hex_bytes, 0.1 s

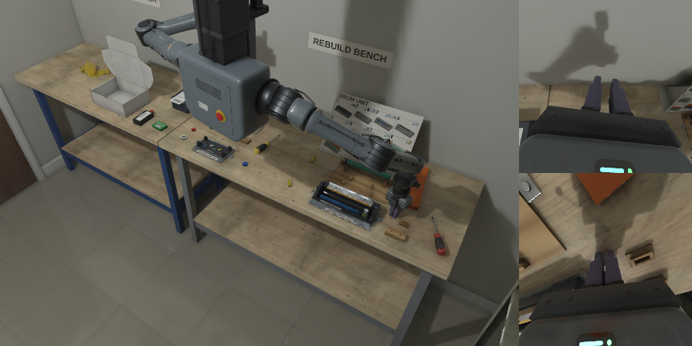R 551 1310 1173, 0 100 0, 65 0 -76, 8. L -72 893 1924, 53 64 56, 73 0 -69, 18. Base. Camera 1316, -1 67 74, 100 2 0

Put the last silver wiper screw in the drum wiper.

7FF8037DA800800800F10800800800800800800CDC800800800
